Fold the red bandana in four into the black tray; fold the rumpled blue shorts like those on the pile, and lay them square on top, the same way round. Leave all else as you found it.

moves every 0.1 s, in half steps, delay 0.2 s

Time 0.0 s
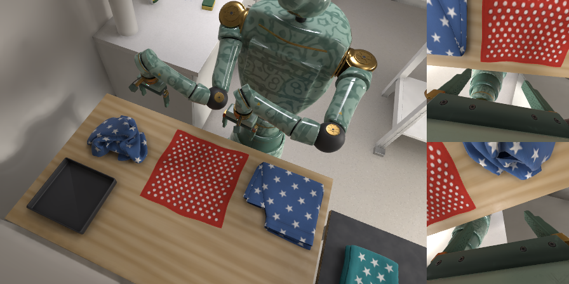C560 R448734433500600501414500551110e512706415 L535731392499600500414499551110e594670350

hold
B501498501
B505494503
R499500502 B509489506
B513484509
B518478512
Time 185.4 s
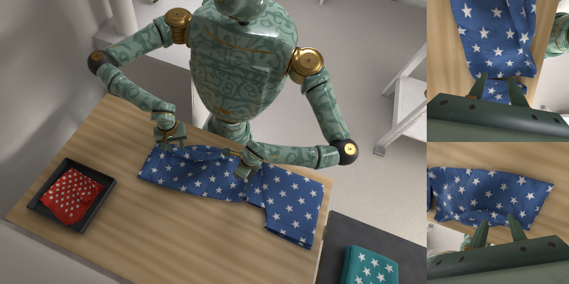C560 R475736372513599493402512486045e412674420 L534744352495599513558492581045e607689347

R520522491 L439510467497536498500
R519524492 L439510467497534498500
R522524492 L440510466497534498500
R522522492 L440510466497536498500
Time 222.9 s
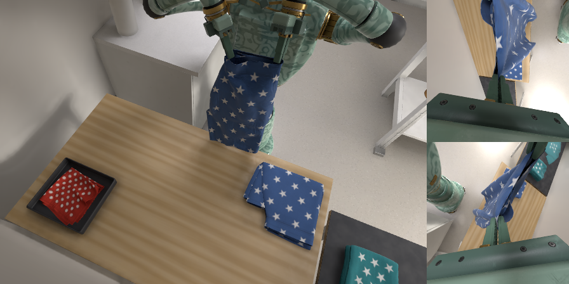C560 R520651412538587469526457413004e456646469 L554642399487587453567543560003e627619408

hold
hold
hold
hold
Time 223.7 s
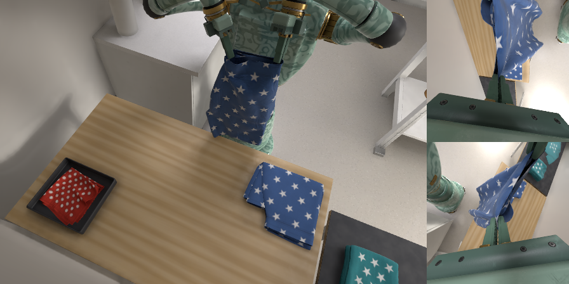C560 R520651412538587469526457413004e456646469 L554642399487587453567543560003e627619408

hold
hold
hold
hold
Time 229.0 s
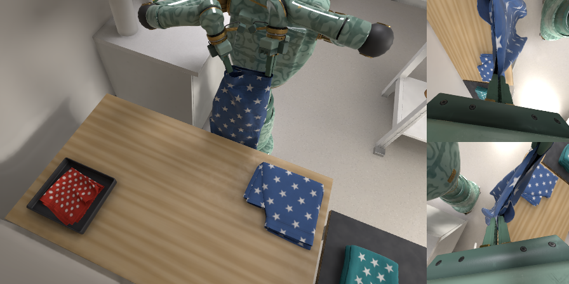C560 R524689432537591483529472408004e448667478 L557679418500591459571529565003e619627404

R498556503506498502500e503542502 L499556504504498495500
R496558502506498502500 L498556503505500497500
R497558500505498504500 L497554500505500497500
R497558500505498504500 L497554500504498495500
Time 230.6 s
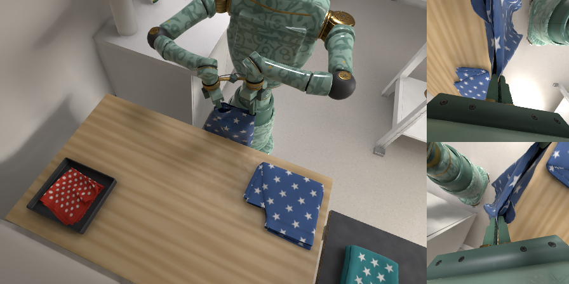C560 R515733421524597497528490404004e453689475 L549725407510597478567510574003e611665395

R475514457501508508500 L476522456506496505500
R475514457501508508500 L476524456506496505500
R475516457498508509500 L476526456505496507500
R475518457498510509500 L475526457503496505500
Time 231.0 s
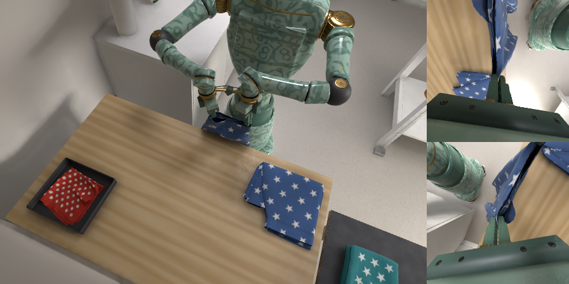C560 R510736413519598497523493403004e457689471 L544730398509598483564507576003e611672396

R475520457499510507500 L475528457503496505500
R477520459498510506500 L476528456502496507500
R477520459498510506500 L476528456502494507500
R477518459499510507500 L475526457502494507500
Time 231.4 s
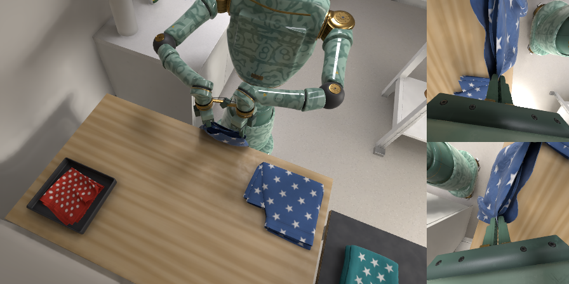C560 R504742402513599496516494402004e461690467 L539737387506599487561506579003e608679397

R476518456498510509500 L475526457502496507500
R476520456497512508500 L475526457502496507500
R476518456498512506500 L475526457502496507500
R475518457498510506500 L475526457502496507500
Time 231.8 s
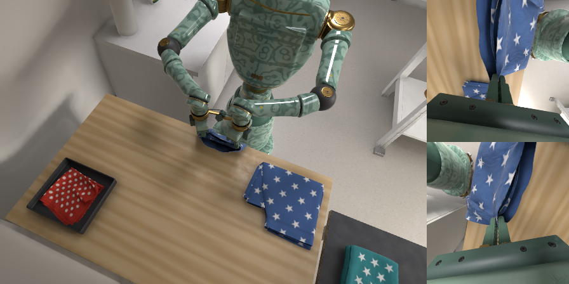C560 R499746393508600495509494401004e466691462 L533744378502600490558506581003e603684400

R477516459497510508500 L477522459501496506500
R482514465498510506500 L480518464501496506500
R486510476498506506500 L484512475
R490506484499504504500 L488508483500498503500
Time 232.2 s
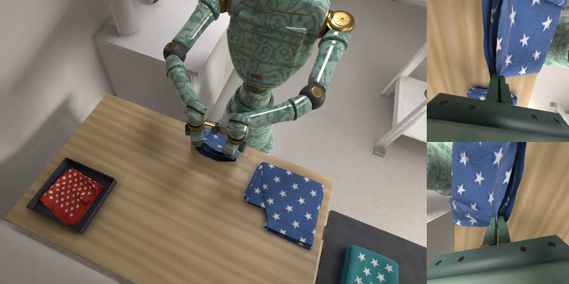C560 R494750385504600494502494400004e472691457 L529749370500600493555506583003e594686404

R495502491 L492502491
hold
L500498500499500502500
hold
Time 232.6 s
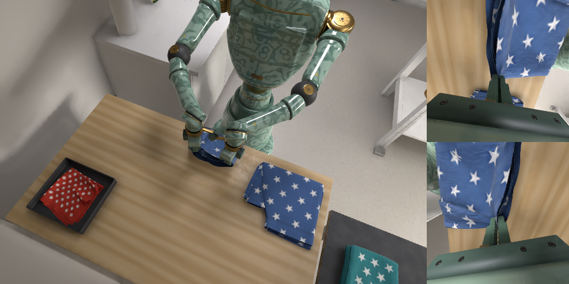C560 R492752381502600494500494400004e475691455 L527751367498600493554506584003e591686406

hold
L500498500
hold
hold
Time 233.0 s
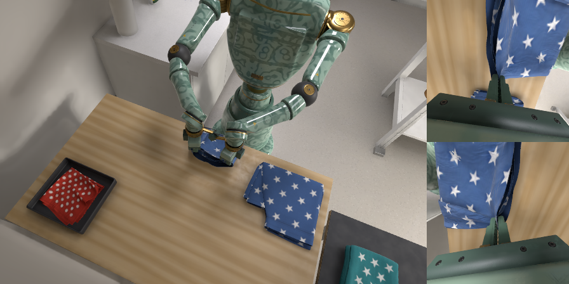C560 R493752381502600494500494400004e475691455 L527751367498600493554507584003e591686406

hold
hold
hold
hold
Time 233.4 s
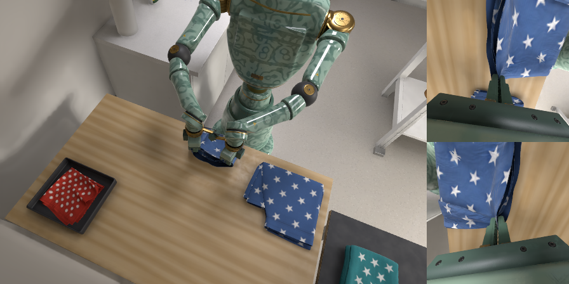C560 R493752381502600494500494400004e475691455 L527751367498600493554507584003e591686406

hold
hold
hold
hold
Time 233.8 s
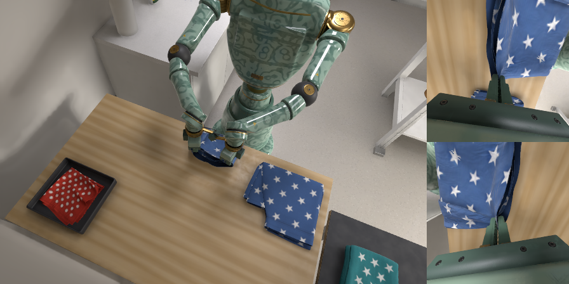C560 R493752382502600494500494400004e475691455 L527751367498600493554507584003e591686406

hold
hold
hold
hold
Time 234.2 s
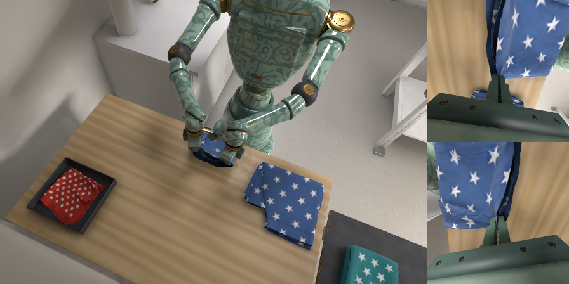C560 R493752382502600494500494400004e475691455 L527751367498600493554507584003e591686406

hold
hold
hold
hold
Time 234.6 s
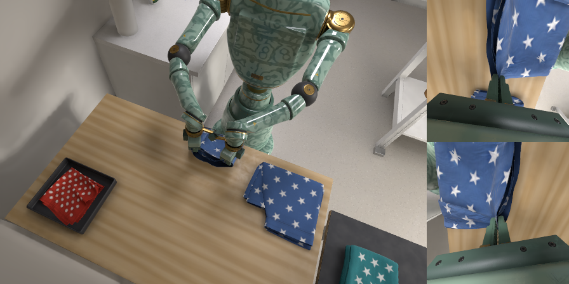C560 R493752382502600494500494400004e475691455 L527751367498600493554507584003e591686406

hold
hold
hold
hold
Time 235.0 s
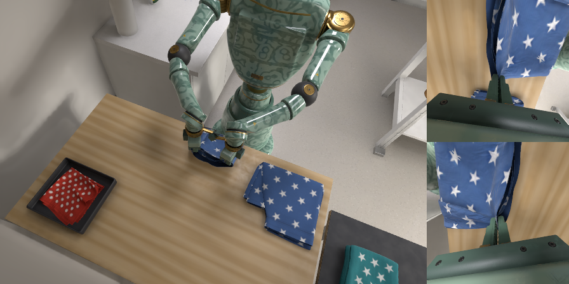C560 R493752381502600494500494400004e475691455 L527751367498600493554507584003e591686406

hold
hold
B501500500
B502500500
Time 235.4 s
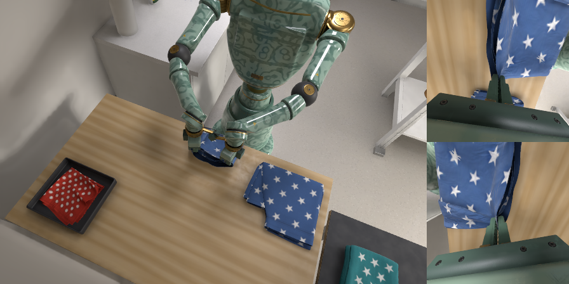C560 R493752381502600494500494400004e475691455 L527751367498600493554507584003e591686406

B504500500
B506500500
B508500499
B510500499
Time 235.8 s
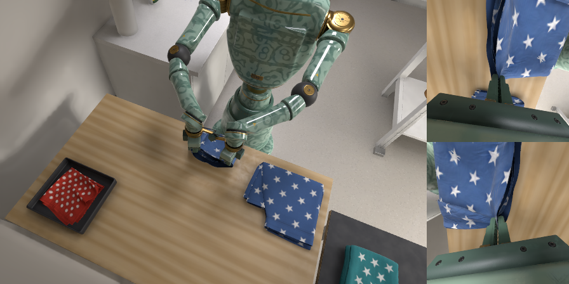C560 R492752380502600494500494400004e474691454 L527751366498600493554507584003e591686405

B511500500
B513500500
B514500499
B516499499
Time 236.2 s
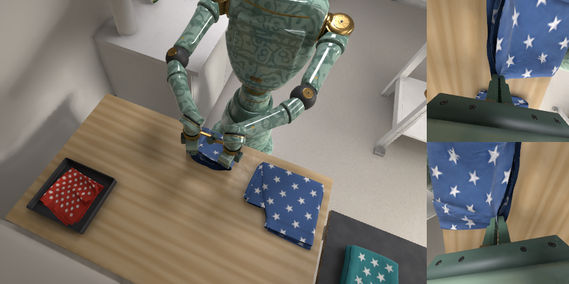C560 R490752376502600494500494400004e472691449 L525751362498600493554507584003e589686400

B517499499
B518500499
B519500499
B520500500
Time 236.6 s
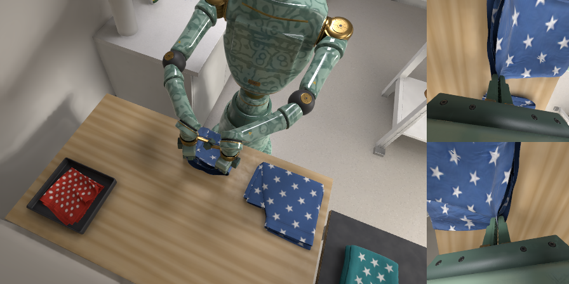C560 R487752370502600494499494400004e469691443 L522751355498600493555507584003e585686393

B521500500
B522500499
B523499499
B523499499
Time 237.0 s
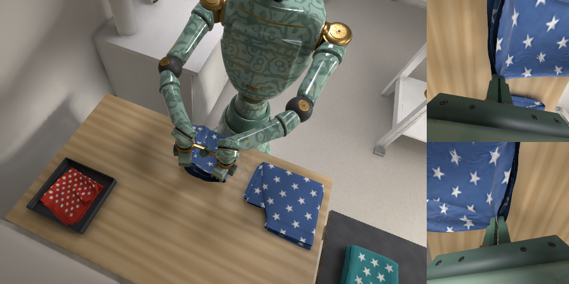C560 R483752361502600494499494400004e466691435 L518751346498600493555507583003e582686385

B524500499
B524500499
B524500499
B524500499
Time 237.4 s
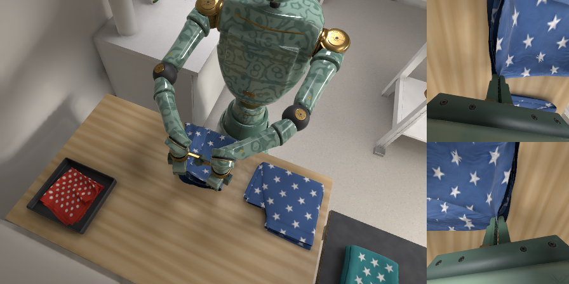C560 R479752353502600493499493400004e461691426 L514751338498600493555507583003e577686375

B524499499
B523499499
B523500499
B523500499
